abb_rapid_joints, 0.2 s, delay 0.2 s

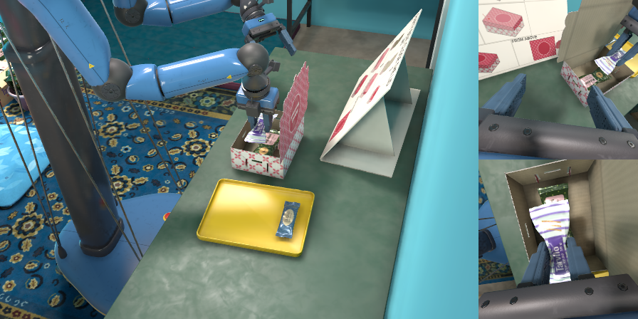R joints -22 13 86 10 -94 118, 492 -9 113, 2 20 -98, 100 -10 0, 29. L joints 29 -9 104 56 -78 104, 482 232 175, 62 -59 -53, -69 -73 0, 94. Torso joints 778. Base. Camera 764 -1058 956, -23 71 -66, 96 26 -5
T_ROB_R: MoveAbsJ [-21.7,13.4,86.0,10.2,-94.1,118.5], vmax, fine, tool0;
T_ROB_R: g_MoveTo 28.6;
T_ROB_L: MoveAbsJ [29.0,-8.6,104.5,55.9,-78.5,104.4], vmax, fine, tool0;
T_ROB_L: g_MoveTo 94.0;
Set_torso [777.5];
Set_base [0.0,0.0,0.0];

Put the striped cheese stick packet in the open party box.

T_ROB_R: MoveAbsJ [-24.9,15.8,81.9,10.3,-91.4,121.7], vmax, fine, tool0;
T_ROB_R: g_MoveTo 28.3;
Set_base [-0.1,-0.2,0.0];
